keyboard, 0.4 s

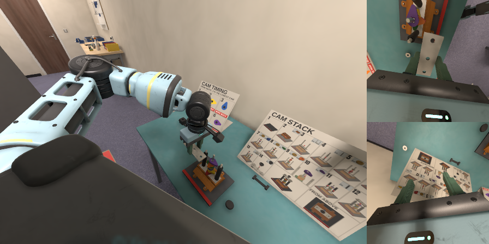R 503 278 135, 0 100 -1, -95 0 30, 70. L 45 408 311, -1 100 2, -82 0 -57, 38. Base. Camera 597, 0 65 76, 100 0 0

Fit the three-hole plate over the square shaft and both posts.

L> d37 r11 s25 q2 x11
